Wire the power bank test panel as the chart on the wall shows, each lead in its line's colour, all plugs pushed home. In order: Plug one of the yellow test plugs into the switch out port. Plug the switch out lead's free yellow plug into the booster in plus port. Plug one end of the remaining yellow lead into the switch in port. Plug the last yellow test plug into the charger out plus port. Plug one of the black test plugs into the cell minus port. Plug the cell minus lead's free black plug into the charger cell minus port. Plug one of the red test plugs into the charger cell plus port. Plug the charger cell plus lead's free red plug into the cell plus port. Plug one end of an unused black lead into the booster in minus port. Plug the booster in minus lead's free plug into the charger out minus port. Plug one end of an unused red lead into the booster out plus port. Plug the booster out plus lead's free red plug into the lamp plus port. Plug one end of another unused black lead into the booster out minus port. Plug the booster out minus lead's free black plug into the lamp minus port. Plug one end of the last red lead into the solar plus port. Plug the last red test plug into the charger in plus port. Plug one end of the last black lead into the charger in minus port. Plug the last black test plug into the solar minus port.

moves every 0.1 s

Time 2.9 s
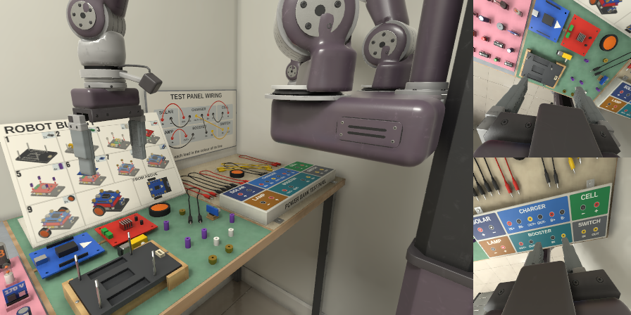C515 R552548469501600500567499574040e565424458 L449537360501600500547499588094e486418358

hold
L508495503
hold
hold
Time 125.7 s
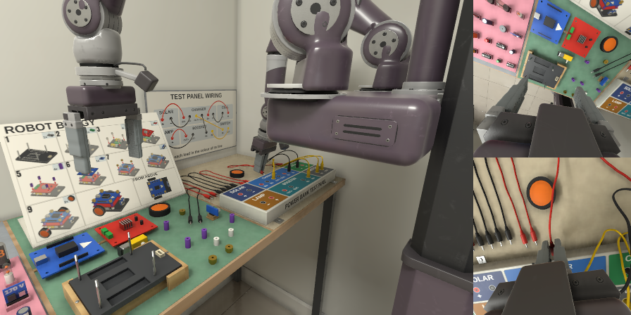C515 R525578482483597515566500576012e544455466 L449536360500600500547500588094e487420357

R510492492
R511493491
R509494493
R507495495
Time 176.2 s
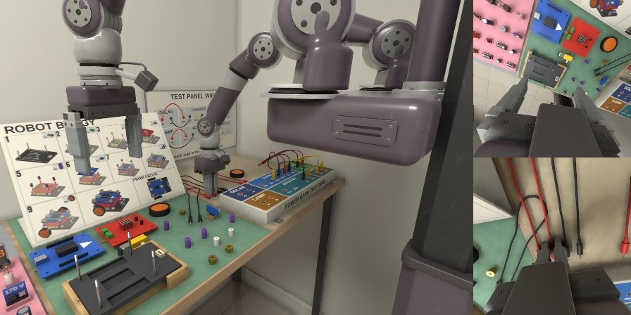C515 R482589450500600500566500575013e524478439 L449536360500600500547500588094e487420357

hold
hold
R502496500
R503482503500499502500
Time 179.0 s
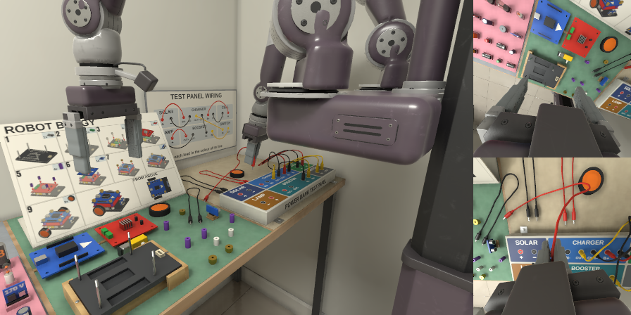C515 R516561455480598509552503586012e548442442 L449536360500600500547500588094e488420357

R540487472500492499500e539488477 Le498499500
R544496470500492499500
R543500470500493499500
R533506477500494499500
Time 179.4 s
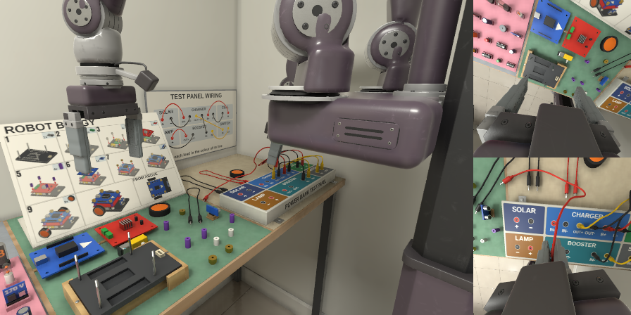C515 R534560443481598508543501590012e562438433 L449536360500600500547500588094e487420357

R522512485500495500500
R515514489499496500500
R513514490500496500500
R509516494501495500500
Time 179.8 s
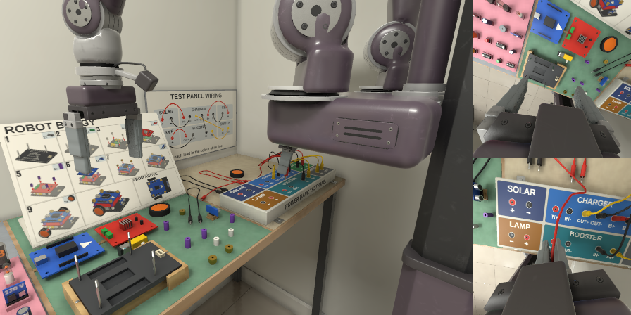C515 R540567439480598507536501593012e563441431 L449536360500600500547500588094e487420357

R505518497501494500500
R502512499
R501504500500498500500
hold
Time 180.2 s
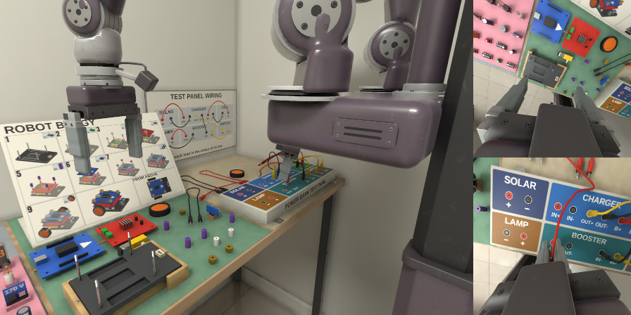C515 R540571438480598506532500595012e561446432 L449536360500600500547500588094e487420357

hold
hold
hold
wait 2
R497505501499500495490
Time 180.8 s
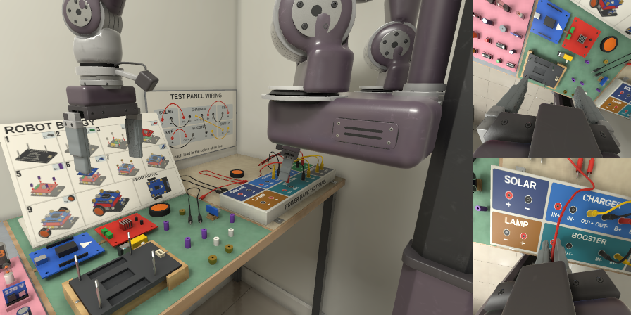C515 R540571438481598506532500595012e561446432 L449536360500600500547500588094e487420357

R495510502498500491500e481508506
R496508502498500494500e482507506
R498505501499500498500e490504504
R501504500e493504502
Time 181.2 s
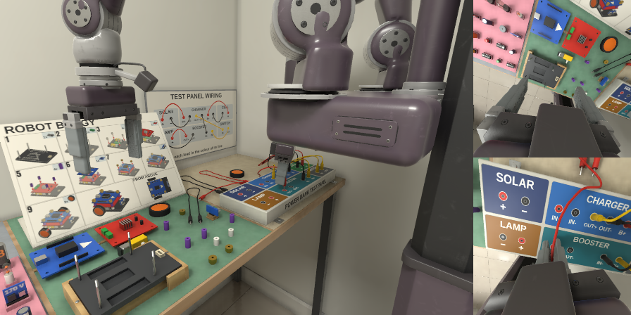C515 R538575439489599504532500595011e555449434 L449536360500600500547500588094e487420357

R502505500e493505502
R502507500
R501509500
R501512500
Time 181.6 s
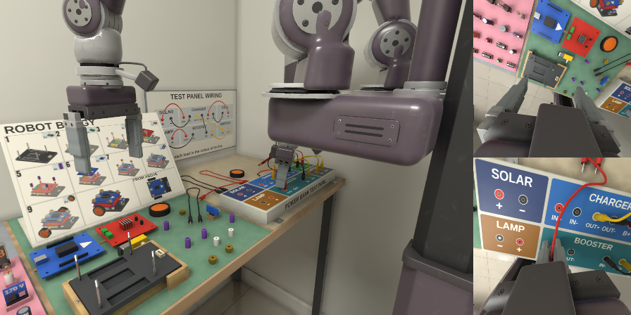C515 R539577439489599504532500595011e552451435 L449536360500600500547500588094e487419357

R501514500
R501512500
hold
R501505500
R501502500
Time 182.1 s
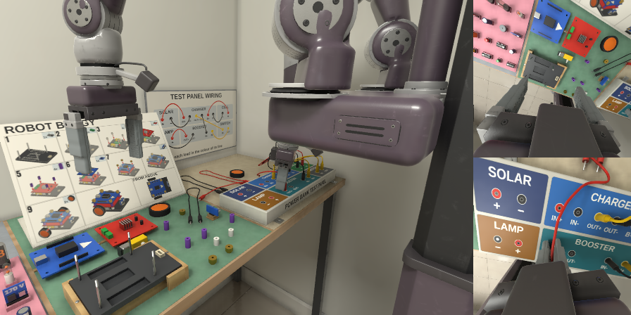C515 R538579439489599504532500595011e552453435 L449536360500600500547500588094e486420357

hold
hold
hold
R501500500
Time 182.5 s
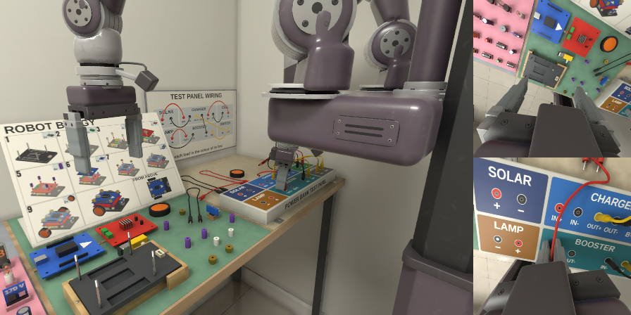C515 R538579439489599504532500595011e552453435 L449536360500600500547500588094e487420357

R501498500
hold
hold
hold
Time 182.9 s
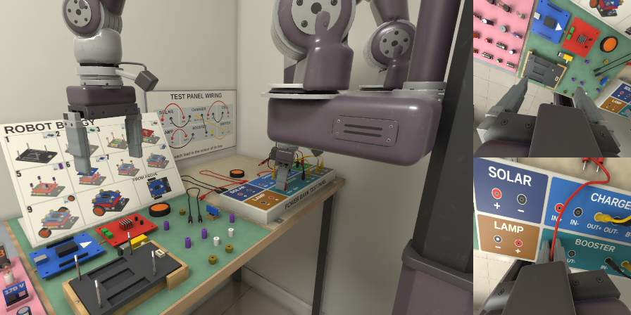C515 R539579439489599504532500595011e552453435 L449536360500600500547500588094e487419357

R500498500500500500510
R500498500500500500508
hold
hold
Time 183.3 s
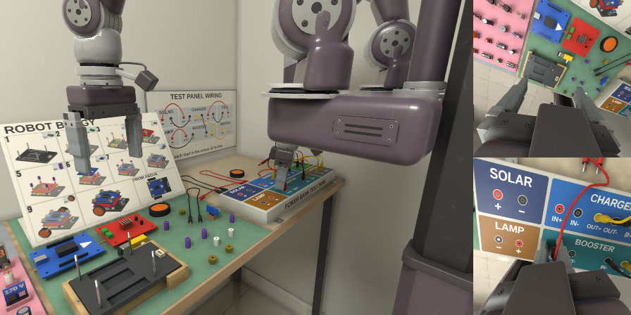C515 R538578439489599504532500595019e552452435 L449536360500600500547500588094e487419357

R502494500
R502484500
R497471501
R490460503
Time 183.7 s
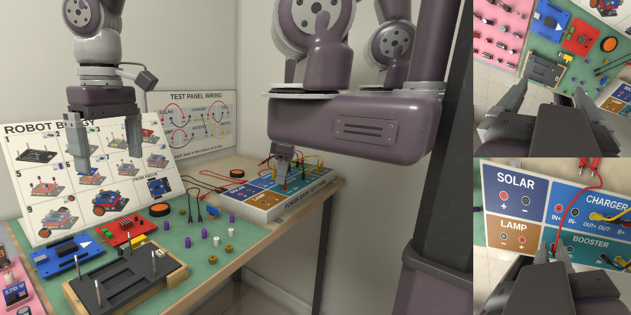C515 R538572439489599504532500595019e554446434 L449536360500600500547500588094e487420357

R477464505499508500500
R462479507497523499500
R451493508495534498500e465499505 Le501500500
R446499507496538498500
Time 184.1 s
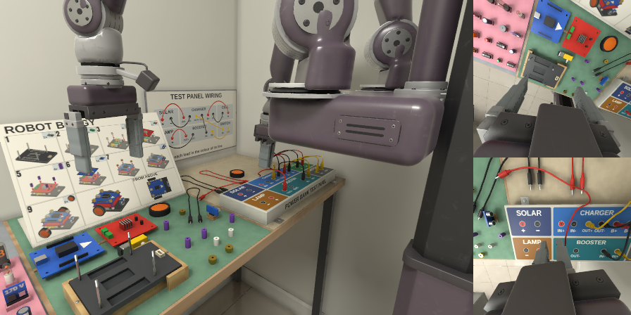C515 R523561442491600503557503582019e549439434 L450536360500600500547500588094e487420357

R446501506496539499500
R448501506497539499500
R449502506497540499500
R449507506497540499500
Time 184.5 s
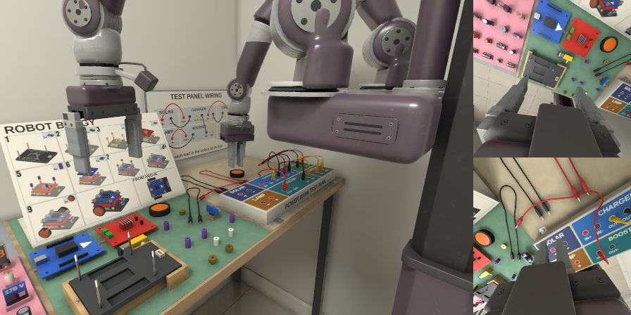C515 R500562444496600502593503537019e538446435 L449536360500600500547500588094e487419357

R452516506498539499500
R458528505498539499500
R467533504499536500500
R476531503500531500500
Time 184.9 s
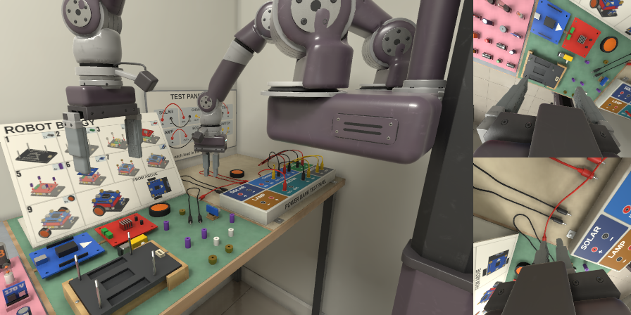C515 R482573447500600500598500482019e527464436 L449536360500600500547500588094e487419357

R486521502500521500500
R495510500500510501500
hold
hold
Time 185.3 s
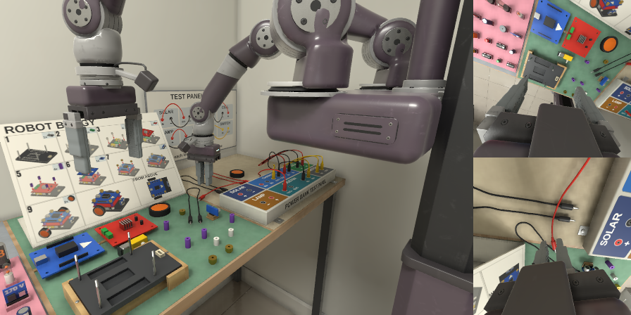C515 R478578447500600500593500463019e525472436 L449536360500600500547500588094e487419357

hold
hold
R500500500500485500503
R500501500500470500500
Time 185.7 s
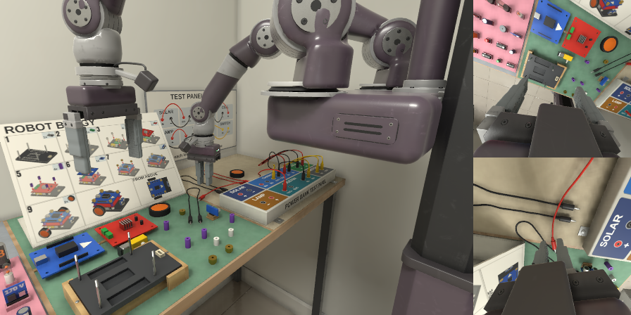C515 R478579447500600500596500471022e525472436 L449536360500600500547500588094e487419357

R500502500500463500500
R500502500500462500500
R501502499500463500500
R501502499500463500500
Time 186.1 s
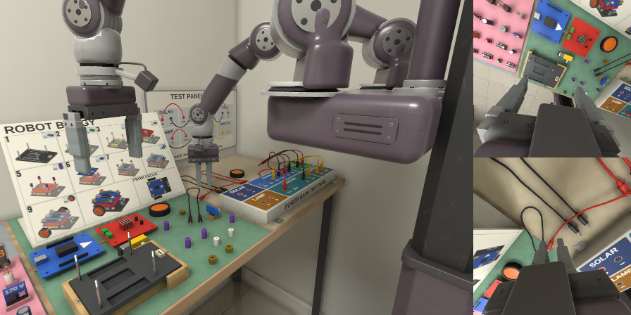C515 R477580447500600500597500525022e525473436 L449536360500600500547500588094e487419357

R501502499500463500500
R500502499500463500500
R500502499500463500500
R500502499500463500500
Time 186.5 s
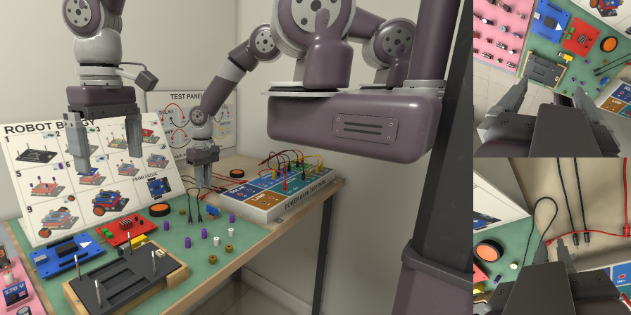C515 R477581447500600500570500572022e524475436 L449536360500600500547500588094e487419357

R500501499500462500500
R500501499500463500500
R500502499500463500500
R501502499500463500500
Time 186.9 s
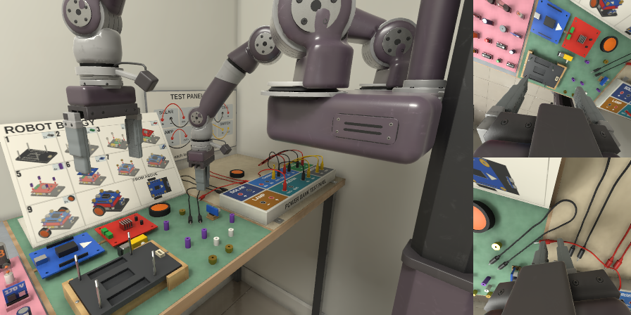C515 R476582446500600500521500598022e524476436 L449536360500600500547500588094e487419357

R501502499500463500500
R501502499500463500500
R500502499500463500500
R500501499500463500500
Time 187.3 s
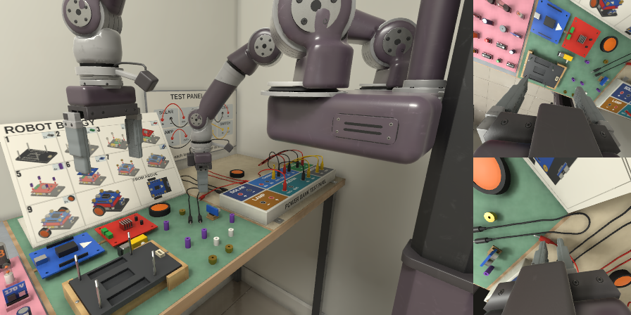C515 R476583446500600500467500594022e524477436 L449536360500600500547500588094e487419357

R500501498500463500500
R501502498500463500500
R501502499500463500500
R501502499500464501500
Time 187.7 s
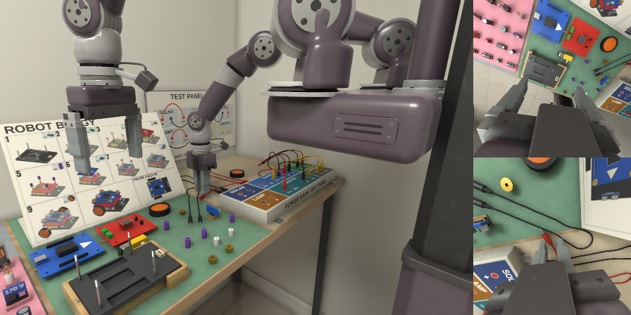C515 R476585445500600500422500563022e523478435 L449536360500600500547500588094e487419357

R501501499500472501500
R501502499500482500500
R501507500500491500500
R501511500
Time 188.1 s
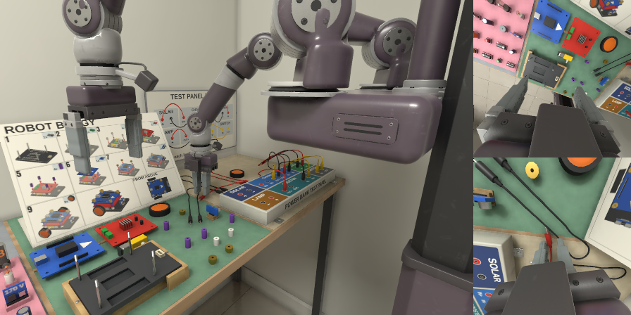C515 R475586445500600500407500537022e523480435 L449536360500600500547500588094e487419357

R501509500
R501503500500500500507
R500500500
R498500501
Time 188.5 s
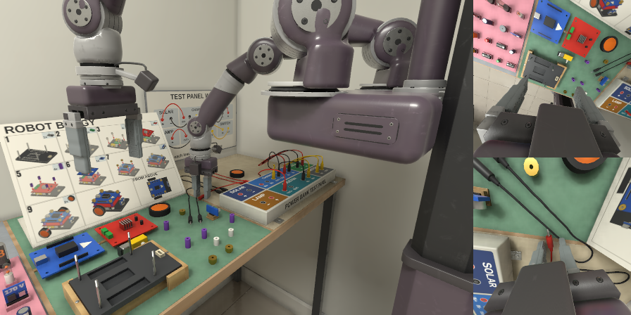C515 R475589445500600500407500537029e523483435 L449536360500600500547500588094e487419357

hold
R500498501
R501491500
R501485500500503501490
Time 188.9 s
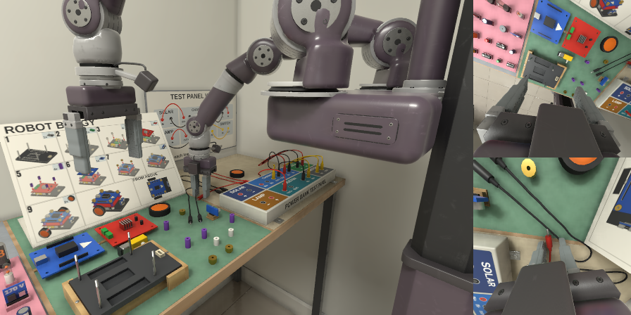C515 R475588445500600500407500537029e523482435 L449536360500600500547500588094e487420357

R502487501500519501500
R503493502500537500500
R503497502500546499500
R502498503500547500500
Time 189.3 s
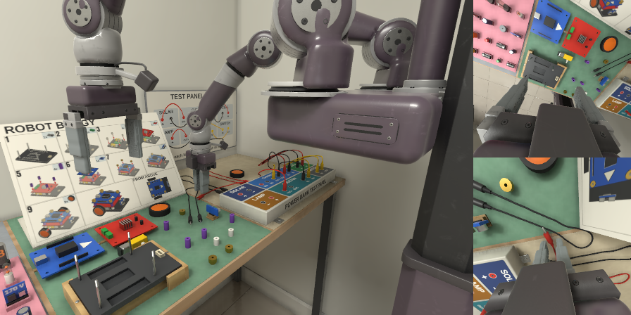C515 R475584446500600500432500574019e523478436 L449536360500600500547500588094e487419357

R502498503500547500500
R503497502500547500500
R504497502500547500500
R504498502500547500500
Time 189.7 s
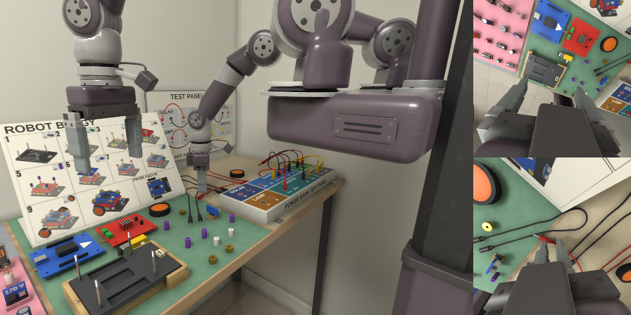C515 R476584447500600500495500600019e524477436 L449536360500600500547500588094e487419357

R504498502500547500500
R503498502500548500500
R503498502500548501500
R504498501500547501500
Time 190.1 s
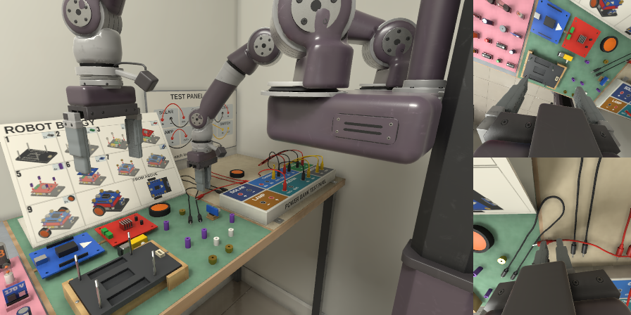C515 R477583448500600500561500579019e524476437 L449536360500600500547500588094e487419357

R504498501500547500500
R503498502500547500500
R503498502500547500500e503501501
R503498501500547500500
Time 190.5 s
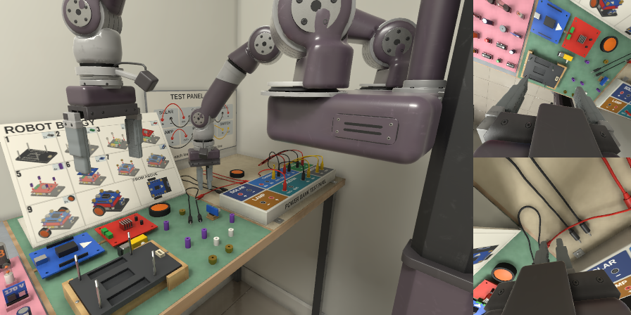C515 R478583448500600500598500522019e524476437 L449536360500600500547500588094e487420357

R503497501500547501500
R503497501500544501500
R502499500500528500500
hold
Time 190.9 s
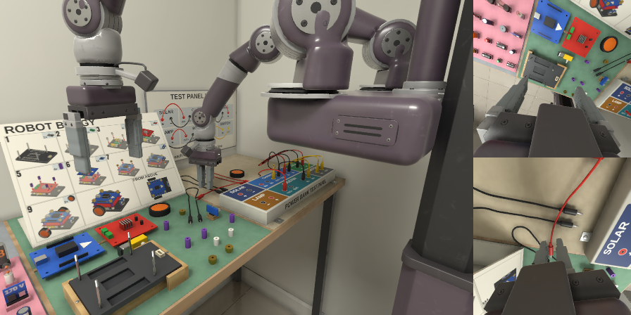C515 R478582449500600500593500464019e525475437 L449536360500600500547500588094e487420357

hold
hold
R501500500500484500503
R500500500500469500500
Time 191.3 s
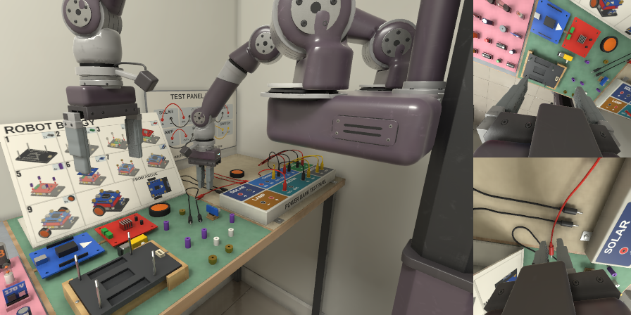C515 R478582449500600500596500471022e525475437 L449536360500600500547500588094e487420357

R499500499500462500500
R499500499500462500500
R499501499500462500500
R499501499499462500500
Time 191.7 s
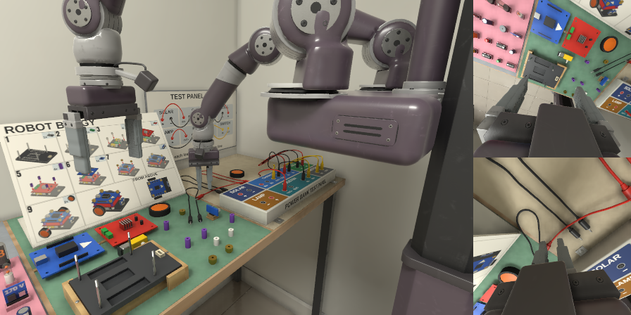C515 R477583448500600500596500526022e524476437 L449536360500600500547500588094e487420357

R500500499499461500500
R500500499500462500500
R499500499500462501500
R499501499500462501500
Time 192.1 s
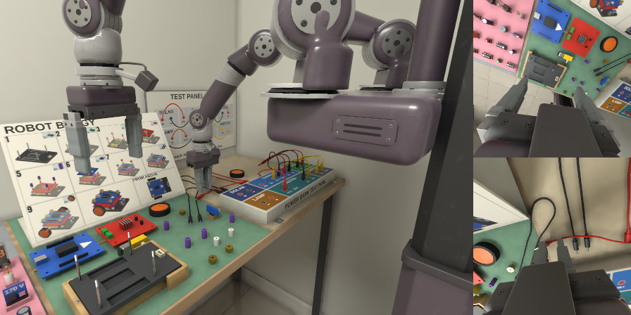C515 R476584448500600500567500574022e524477437 L449536360500600500547500588094e487420357

R499500499500462500500
R499500499500461500500
R499501499500462500500
R500501499500462500500
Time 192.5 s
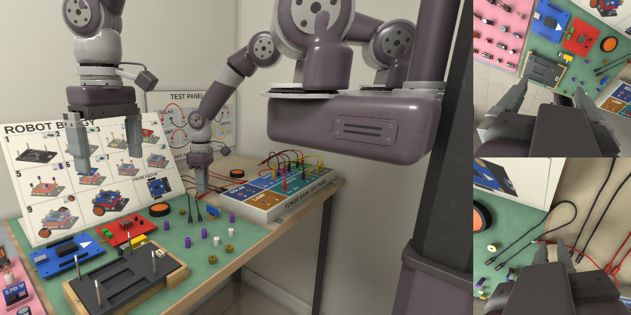C515 R475584447500600500517500599022e524478437 L449536360500600500547500588094e487420357

R499500498500462500500
R499500498500462501500
R499500499500462501500
R500501499500462500500
